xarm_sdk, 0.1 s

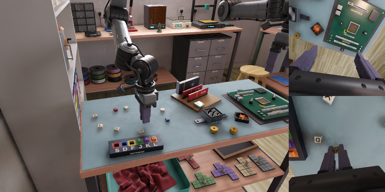R 374 -339 31, 0 -1 -100, -100 7 0, 13. L 524 139 217, 0 0 -100, 0 100 0, 94. Base. Camera 908 -599 472, -78 38 -50, 43 90 0
right.set_servo_cartesian([373.5, -338.8, 31.2, -179.7, -0.4, -94.2])
right.set_gripper_position(121)
left.set_servo_cartesian([524.2, 139.1, 217.1, 180.0, 0.0, -180.0])
left.set_gripper_position(850)
base.move(0.0, 0.0, 0.0)

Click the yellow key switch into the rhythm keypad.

right.set_servo_cartesian([397.7, -362.6, 51.2, -180.2, -0.2, -96.7])
right.set_gripper_position(3)
left.set_servo_cartesian([524.3, 138.8, 217.2, 180.0, 0.0, -180.0])
base.move(0.0, -0.2, 0.0)
